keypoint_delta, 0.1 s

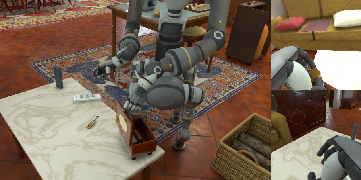R -152 599 1046, -27 72 -64, -92 0 39, 24, tips 13 14 90, 13 64 91, 6 37 62, -8 34 56, -18 33 50. L -17 580 791, -48 87 10, 25 2 97, 11, tips 15 -22 90, 14 -55 91, 5 -36 59, -8 -34 53, -18 -33 48. Camera 819, 3 53 85, 100 -5 0

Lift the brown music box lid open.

R500500500496500502504500498t500500500i500500500m500500500r500500501l500501500 L484503485499495513501500522t500498499i501502499m500500502r500500500l500500500
